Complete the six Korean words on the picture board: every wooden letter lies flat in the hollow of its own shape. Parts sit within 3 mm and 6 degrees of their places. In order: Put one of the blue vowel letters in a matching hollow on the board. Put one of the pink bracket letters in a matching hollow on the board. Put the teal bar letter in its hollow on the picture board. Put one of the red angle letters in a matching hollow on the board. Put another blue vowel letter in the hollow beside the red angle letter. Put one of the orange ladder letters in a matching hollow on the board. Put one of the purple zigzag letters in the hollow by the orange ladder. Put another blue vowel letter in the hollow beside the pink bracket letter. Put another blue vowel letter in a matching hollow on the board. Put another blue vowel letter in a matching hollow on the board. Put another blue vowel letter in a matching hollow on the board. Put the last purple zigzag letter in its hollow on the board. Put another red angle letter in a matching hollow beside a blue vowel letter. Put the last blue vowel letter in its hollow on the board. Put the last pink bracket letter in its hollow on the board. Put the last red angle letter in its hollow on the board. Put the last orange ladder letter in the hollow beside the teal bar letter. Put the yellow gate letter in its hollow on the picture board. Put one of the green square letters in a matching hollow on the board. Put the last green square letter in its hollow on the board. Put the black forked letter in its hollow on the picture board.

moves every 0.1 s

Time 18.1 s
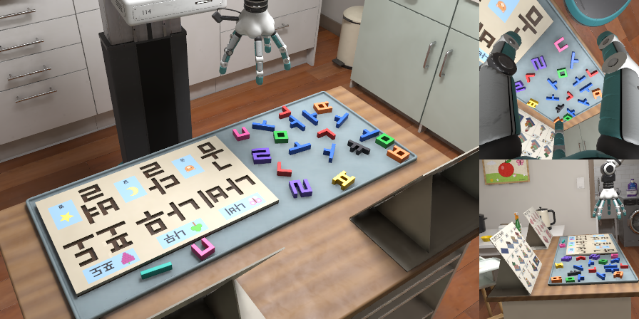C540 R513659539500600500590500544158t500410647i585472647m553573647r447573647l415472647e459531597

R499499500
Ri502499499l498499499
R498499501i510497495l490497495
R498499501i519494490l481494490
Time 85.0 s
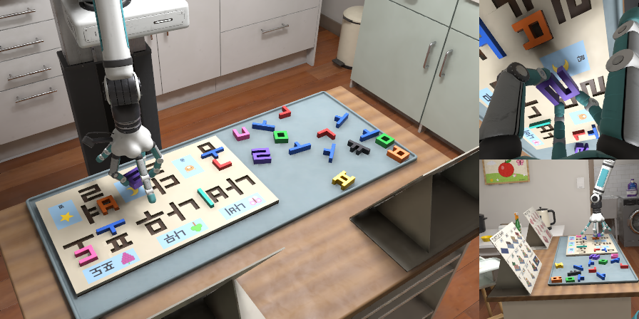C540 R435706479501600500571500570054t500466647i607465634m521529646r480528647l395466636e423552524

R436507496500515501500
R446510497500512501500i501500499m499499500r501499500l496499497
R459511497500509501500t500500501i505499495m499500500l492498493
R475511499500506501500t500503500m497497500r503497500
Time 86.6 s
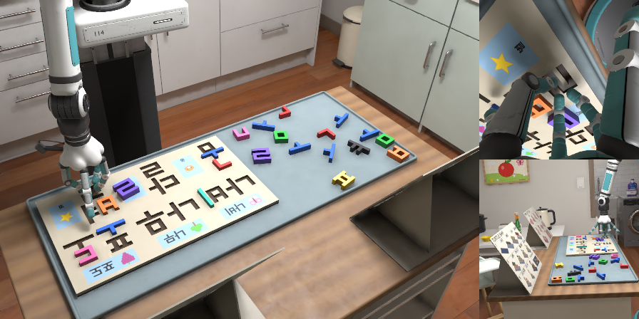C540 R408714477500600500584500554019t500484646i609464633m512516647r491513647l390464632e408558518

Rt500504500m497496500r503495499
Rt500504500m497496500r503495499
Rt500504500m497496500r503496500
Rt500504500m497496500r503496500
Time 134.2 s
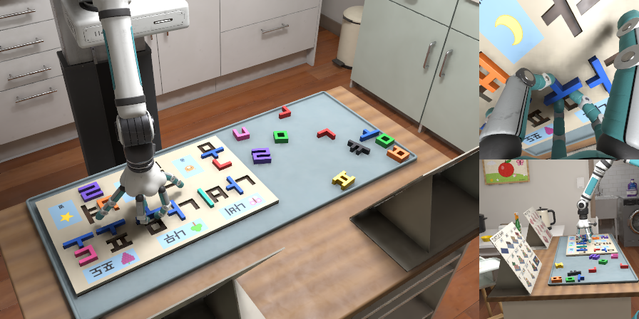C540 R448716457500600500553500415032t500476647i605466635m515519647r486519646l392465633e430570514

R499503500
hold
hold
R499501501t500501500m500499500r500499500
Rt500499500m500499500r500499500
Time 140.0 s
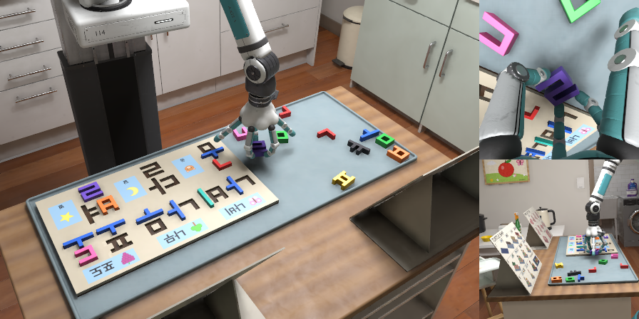C540 R515710515500600500516500401055t500465647i607465634m521529647r479529647l391465632e469564547

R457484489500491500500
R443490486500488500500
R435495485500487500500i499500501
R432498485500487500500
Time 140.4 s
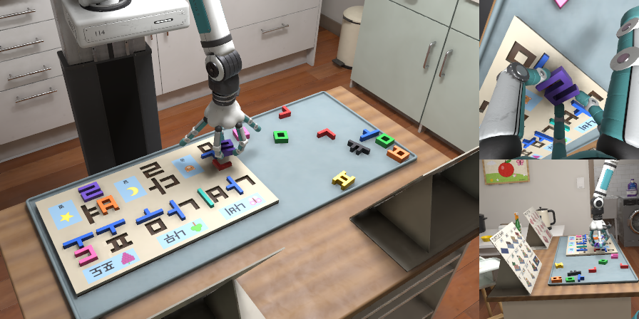C540 R494707510501600500531500405055t500465647i608465633m521529646r479529647l391465633e457554543

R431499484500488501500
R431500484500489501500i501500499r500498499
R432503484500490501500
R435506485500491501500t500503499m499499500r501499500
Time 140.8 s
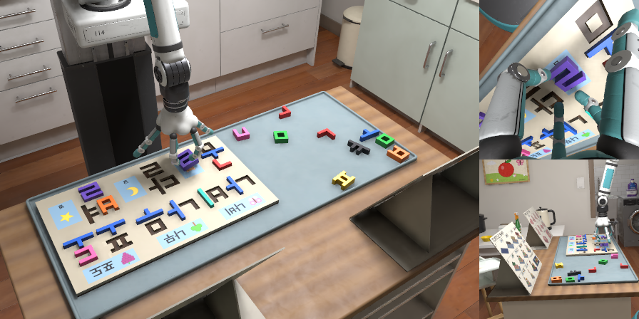C540 R460708503501600500548500412052t500467646i606466635m521528646r479528646l391465633e442550535

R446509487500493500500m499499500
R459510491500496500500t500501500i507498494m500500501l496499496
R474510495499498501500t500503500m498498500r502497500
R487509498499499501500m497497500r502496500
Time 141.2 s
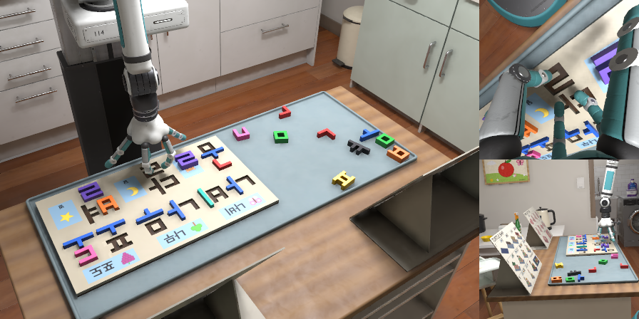C540 R445712499501600500553500415050t500469646i610465632m520527647r480528646l391465632e433552528

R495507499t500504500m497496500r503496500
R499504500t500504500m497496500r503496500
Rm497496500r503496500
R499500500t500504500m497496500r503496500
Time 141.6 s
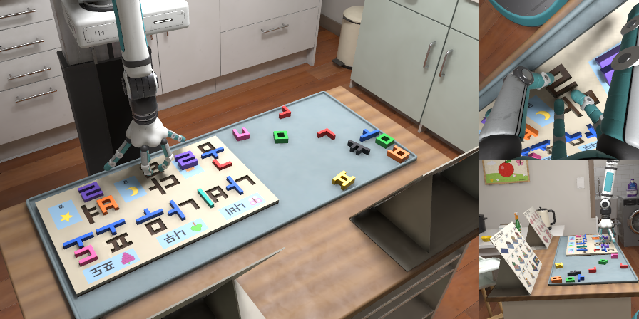C540 R444714499500600500553500415037t500474646i613464629m516522647r484522647l391465633e433554526

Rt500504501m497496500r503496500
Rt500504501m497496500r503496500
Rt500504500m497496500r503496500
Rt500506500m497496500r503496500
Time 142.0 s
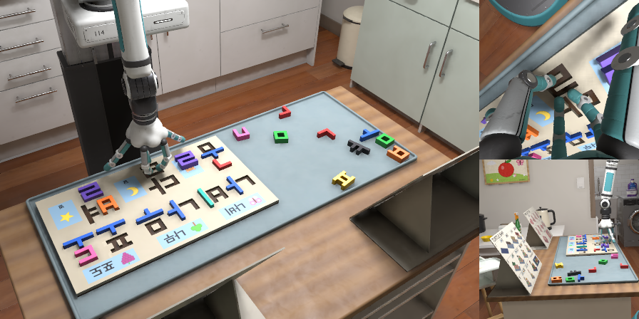C540 R444714499500600500553500415026t500480647i613464629m513517647r487517647l391465633e433554526

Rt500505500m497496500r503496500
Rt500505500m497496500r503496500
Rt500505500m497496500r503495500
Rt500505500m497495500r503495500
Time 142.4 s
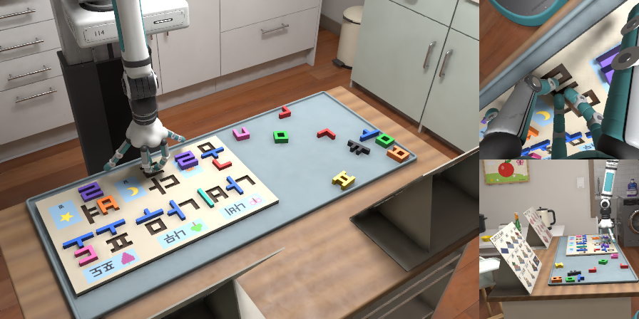C540 R444714499500600500553500415016t500486647i613464629m510513647r490513647l391465633e433554526

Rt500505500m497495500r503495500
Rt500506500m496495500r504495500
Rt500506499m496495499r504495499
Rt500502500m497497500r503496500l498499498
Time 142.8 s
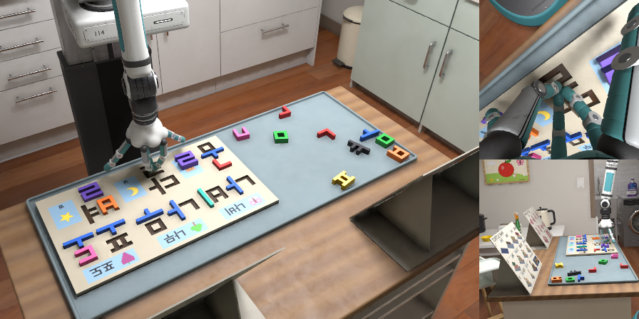C540 R444714499500600500553500415002t500493647i613464629m507507648r493507648l391465633e433554526

R499498501t500494500m501503499r499503499
R499496501t500489500m503507499r497507499
R500493501t500488500m505509499r495509499l496499496
R501491501t500488500m507510500r493510500
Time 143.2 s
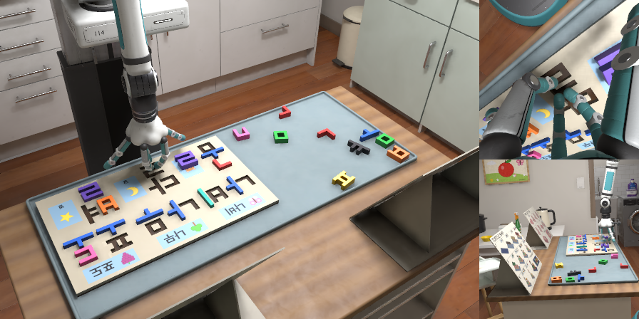C540 R444712499500600500553500415019t500482647i613464629m510514646r490514647l391465633e432553527

R509491504t500489500m507510500r493510500
R520491508500501500500t500489500m507510500r493510500l498499498
R531494512t500489500m507510500r493510500
R539497514500502500500t500489500m507510500r493510500
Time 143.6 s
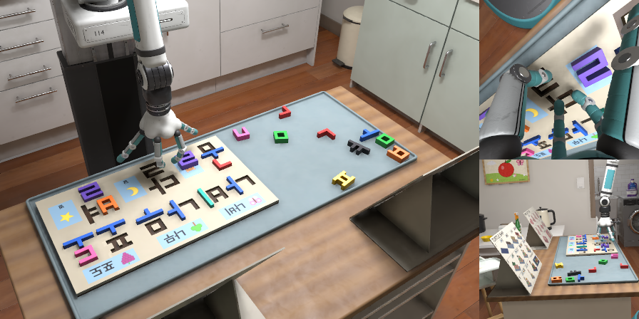C540 R455709503500600500552500415048t500467647i613464629m518526646r482525646l391465633e437551532

R538499514t500489500m507510500r493510500l496499496
R530500512500501500500t500491500m506508500r494508500
R519500507500501499500
R508500503r498503500l498499498
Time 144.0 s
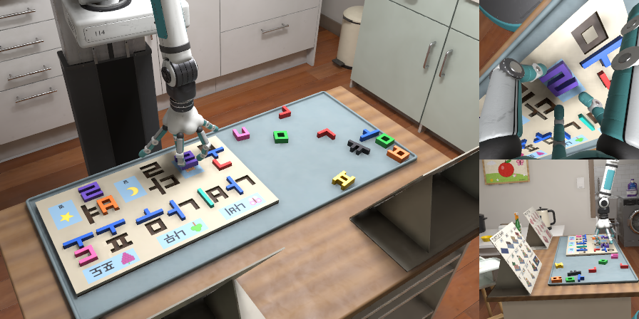C540 R467710507500600500551500414069t500457647i613464629m525535646r475534646l391465633e445551536

hold
R499499500
Rl496499496
hold
Rt500501500
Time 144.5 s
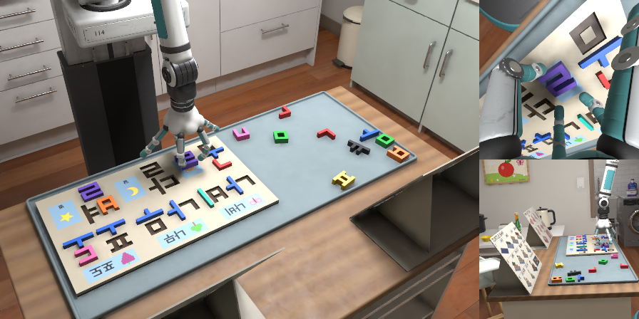C540 R467710507500600500551500414071t500457647i613464629m525535646r475535647l391465633e446552536

R499503501t500504500m498497500r502497500
R499509501t500505500m497496500r503496500
R499512500500501500500t500505500
R499511500t500505500m498496500r503496500
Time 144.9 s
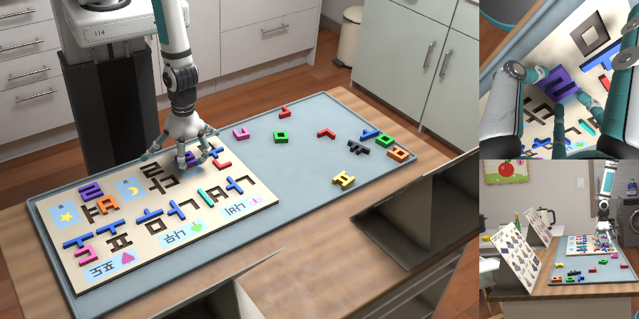C540 R468714507500600500550500413061t500462647i613464629m523531646r477532646l391465633e447554534

R499508501500500500500t500505500m498496500r503496500
Rt500505500m497496500r503496500
Rt500505500m497497500r503496500
R498499500t500503499m499499500r501498500l497499497
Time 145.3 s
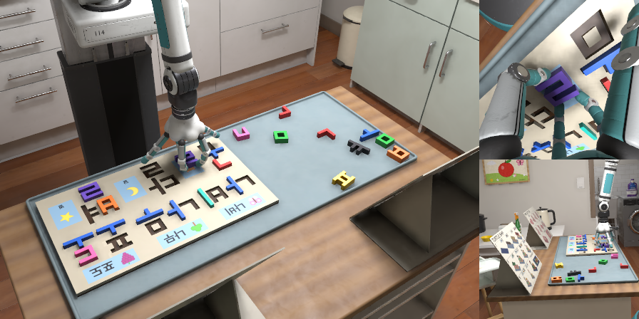C540 R468715507500600500550500413054t500466647i613464629m521529647r479529647l391465633e448556533

Rt500505498i497501502m499497499r502497499l499500499
Ri495501504r501497498l502500501
Rt500506498i494502505m498495498r502495498l503501502
Ri494502505l502500501
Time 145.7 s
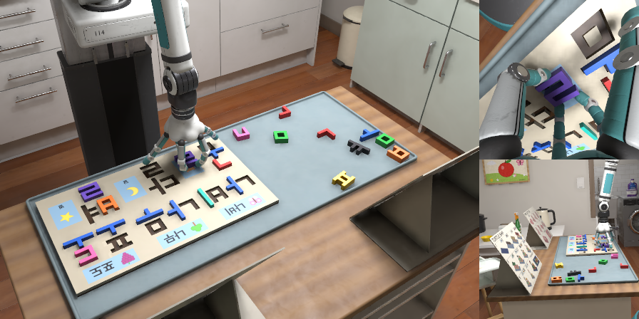C540 R467715507500600500550500413053t500466647i607465634m520529646r480529646l397467637e448556533

R499498500i494502505
R499496500i494502505l498499498
R498492500
R497489500
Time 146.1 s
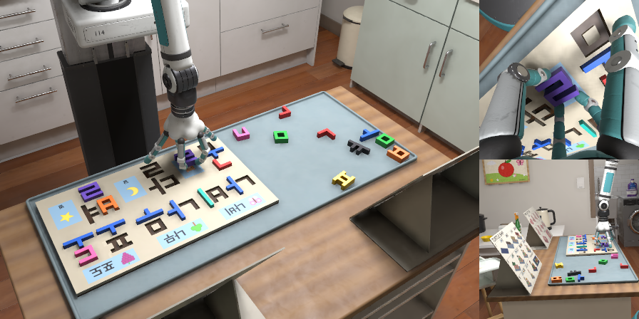C540 R467713507500600500550500413053t500466647i601467639m520528646r480529646l400467640e447555534

R490488498i501499499m499496499l496499497
R481488494500499500500
R470492490500498500500
R462497487500498500500
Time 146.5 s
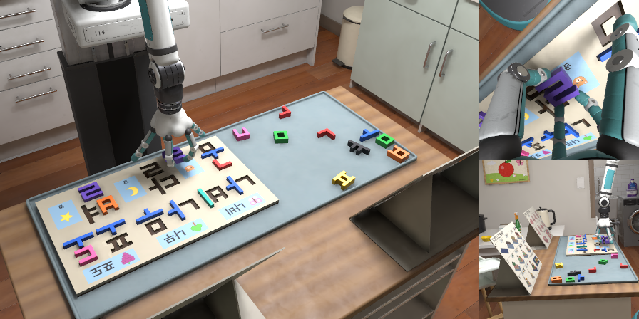C540 R457710503500600500552500414053t500466647i602466638m520528646r480529646l399467639e441551534

R462503487500498500500i499501500
R466506489500498500500
R476508493i498501501r501495499
R487508497i496501502
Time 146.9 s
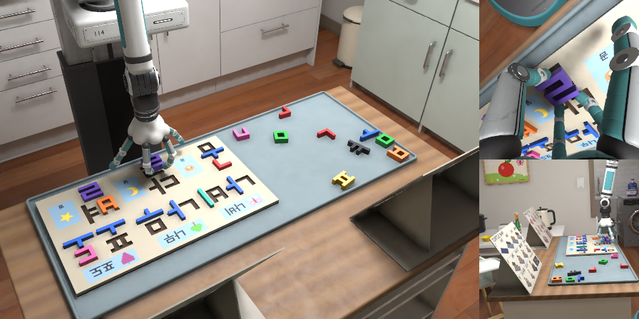C540 R445713499500600500553500415053t500466647i601467639m520528646r480528647l399467639e433552528

R494506499
R498503500
R499501500
hold
hold
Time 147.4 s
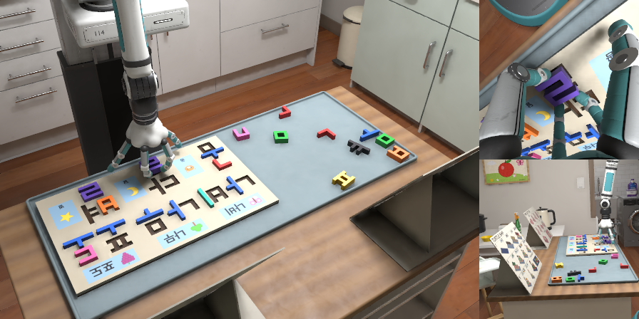C540 R444714499500600500553500415053t500466647i597468640m520528646r480528647l399467639e433554526

R500500501
R500501501
R499503501
R499504501
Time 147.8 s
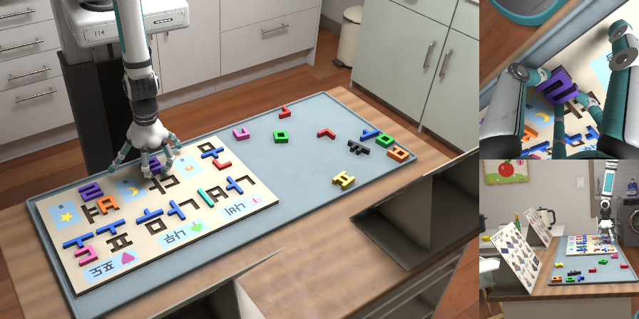C540 R444715499500600500553500416053t500466647i597468640m520528646r480528647l399467639e433555526

R499504501m500495499
R499503500
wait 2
R499500501
hold
Rt500505498m499497499r501496499l498499498
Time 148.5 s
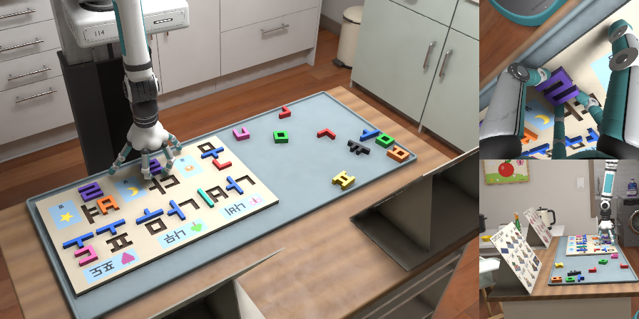C540 R444717499500600500553500415053t500466647i597468640m521528646r480528647l398467639e433556525

R499501501t500502500m500499500r500499500l499500499
Rt500499500m501500500r500501500l499500500
Rm501500500r499501500
Rt500498500m501501500
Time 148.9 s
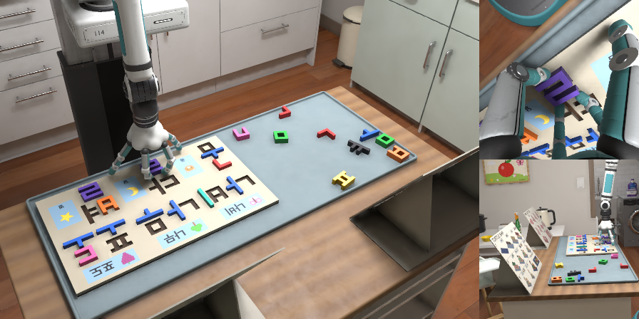C540 R444717499500600500553500415055t500465647i597468640m521529646r480529646l399467639e434556525

Rr499501500
Rt500496500m503503500r497503500
R499498500t500496500m503503500
R499495500t500496500m503503500r497503500
R499489501i505498497m501501500r499501500l497499498
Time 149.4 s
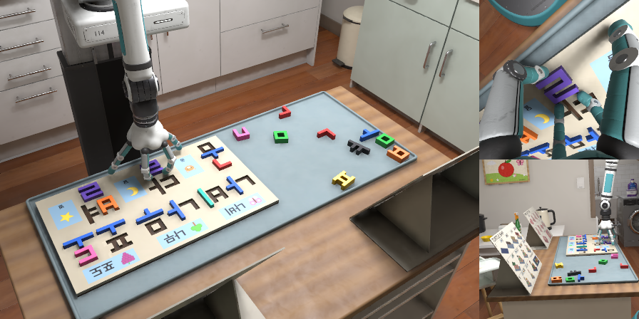C540 R444716499500600500553500415062t500461647i597468640m524532646r477532646l398467638e433555525

R499483501i509497494m499499500r500499500l493498494
R499480501t500501500i510497493m499499500l492497493
R499481501t500501500i509497494l496498496
R499485500i507498495l493498494
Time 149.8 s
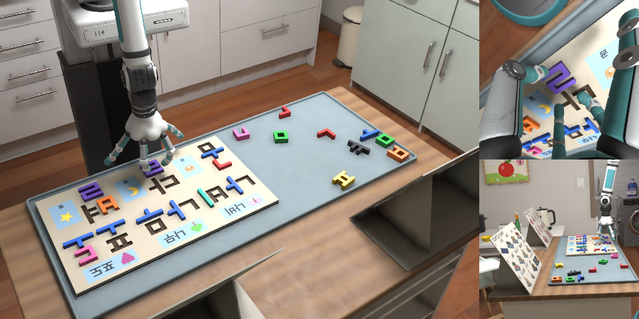C540 R444708499500600500553500415062t500461646i608465633m523531646r477531646l394465635e431549530

R500489500i505499496l493498494
hold
R499498500i501500499
hold
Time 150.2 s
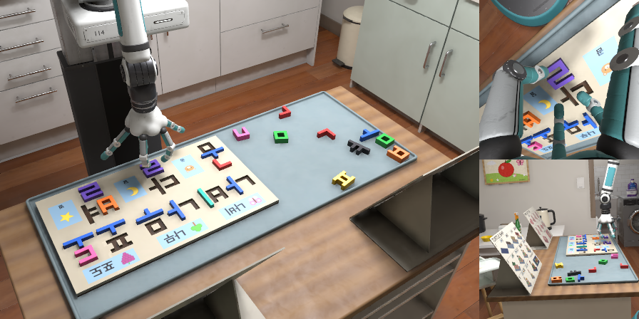C540 R445706499500600500553500415061t500462646i611464631m523531646r477531646l388464630e431547532

Ri502499498
hold
B500504500
B499511500
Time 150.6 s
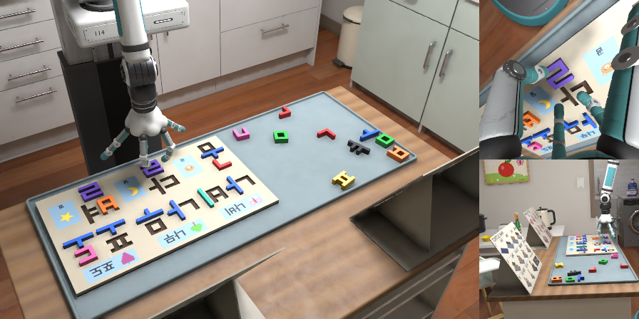C540 R445706499500600500553500415061t500462646i613463629m523531646r477531646l387463629e431547532

B498520500
B497528500
B496535500
B495541500
